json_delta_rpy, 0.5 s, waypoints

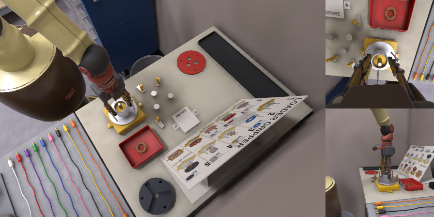R 523 12 91, 1 0 -100, -31 -95 0, 54. Base. Camera 851 -189 784, -23 35 -91, 89 45 -5

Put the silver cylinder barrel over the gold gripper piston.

{"arm": {"position": {"x": -0.6, "y": 0.2, "z": -1.7}, "rotation": {"roll": 0.0, "pitch": -0.2, "yaw": 0.0}, "grip": 0.51}, "base": {"forward": 0.0, "left": 0.1, "turn_left": 0.0}}
